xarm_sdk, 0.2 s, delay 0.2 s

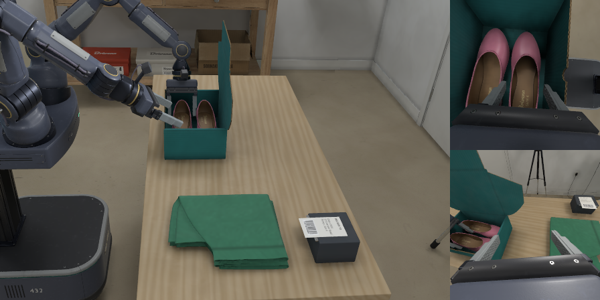R 521 -307 260, 80 21 -56, 25 -97 -1, 110. L 557 21 84, 0 -37 -93, -100 0 0, 79. Base. Camera 521 -1537 926, 11 83 -54, 99 -10 5
right.set_servo_cartesian([521.4, -307.4, 259.7, -179.2, -56.0, 13.9])
right.set_gripper_position(850)
left.set_servo_cartesian([557.0, 20.5, 83.8, -179.9, -22.0, -90.2])
left.set_gripper_position(610)
base.move(0.0, 0.0, 0.0)

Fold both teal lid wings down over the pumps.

right.set_servo_cartesian([558.0, -300.3, 266.4, -177.7, -58.7, 26.6])
right.set_gripper_position(819)
left.set_servo_cartesian([558.1, 77.3, 165.8, -179.3, -26.5, -88.0])
left.set_gripper_position(641)
base.move(0.0, 0.1, 0.0)
